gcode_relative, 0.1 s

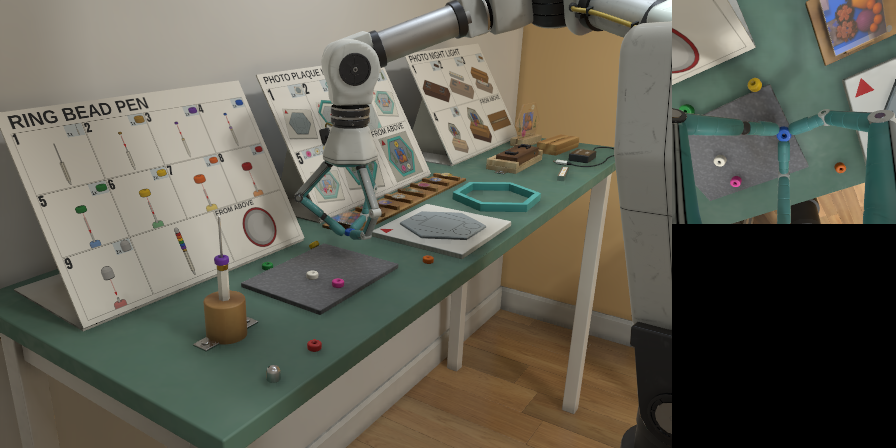R 554 -62 15, 0 0 -100, -71 -71 0, 14, tips 0 -13 166, 12 6 167, -12 6 167. Camera -145 643 410, 68 -65 -34, -70 -72 0

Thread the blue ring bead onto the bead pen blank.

G91 G1 X-4.3 Y16.3 Z15.1 A0.0 B0.0 C0.0 S0.0
